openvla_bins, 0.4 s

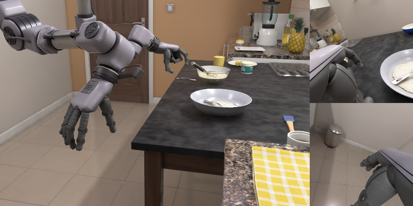R -146 81 761, 2 95 31, -62 25 -74, 96, tips 15 -12 123, 26 105 124, 5 106 125, -16 106 122, -40 102 103. L 103 -152 1340, 41 88 25, -76 47 -44, 41, tips 15 -8 118, 24 -85 119, 5 -43 74, -11 -40 66, -27 -37 59. Base. Camera 456, 0 -95 -32

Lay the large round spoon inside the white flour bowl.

128 128 128 128 128 128 255 128 128 128 128 128 128 128 128 128 128 128 128 128 128 128 118 124 128 127 130 120 108 128 128 128 128 128 128 128 128 128 128 128 128 128 128 128 128 128 128
